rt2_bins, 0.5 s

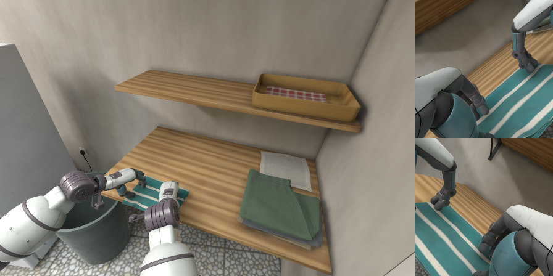R 696 -92 812, 32 10 -94, 90 29 34, 34, tips 22 31 154, 30 85 155, 6 86 155. L 700 79 812, 33 -11 -94, -88 32 -35, 34, tips 21 -31 154, 30 -85 154, 6 -85 154. Base. Camera 246 -394 1504, 78 26 -57, 33 -94 2

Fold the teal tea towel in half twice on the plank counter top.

0 120 129 128 128 128 128 168 128 127 127 128 128 128 128 128 128 121 130 127 128 128 128 163 127 129 127 128 128 128 128 128 128 128 128 128
